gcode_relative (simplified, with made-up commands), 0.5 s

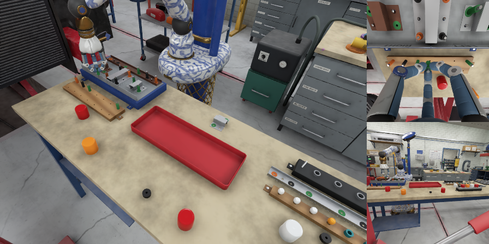R 554 -98 95, -1 0 -100, 50 86 -1, 6, tips 0 -11 146, 10 6 146, -9 5 146. Base. Camera 999 683 611, -58 -39 -71, -60 80 5

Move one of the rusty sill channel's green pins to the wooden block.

G91 G1 X33.0 Y7.7 Z-57.9 A0.0 B0.0 C0.0 S0.0
